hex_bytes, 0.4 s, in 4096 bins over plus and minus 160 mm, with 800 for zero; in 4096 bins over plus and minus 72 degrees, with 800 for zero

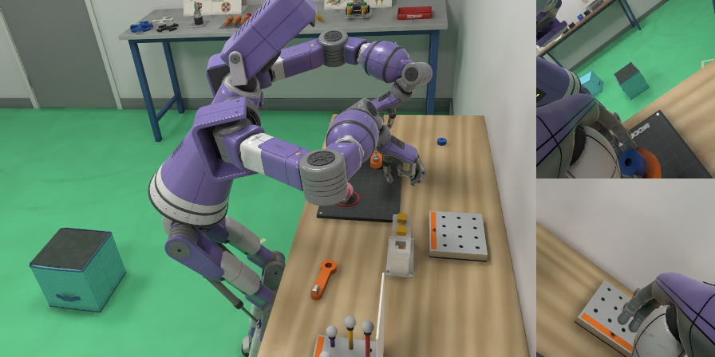R 266 799 1145, 0 100 0, 97 0 -23, 45, tips 15 17 125, 24 77 125, 6 77 126, -10 40 66. L 265 818 1463, -1 100 1, 97 1 -25, 27, tips 18 -26 125, 24 -68 125, 5 -67 125, -10 -42 56. Base. Camera 970, -6 55 83, 99 12 0

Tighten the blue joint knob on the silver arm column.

8008008008008008008768008008008008008008008008008008008008057F87E57F27FB5549157F28647F87F47B27FA8077B4806800818854800800800
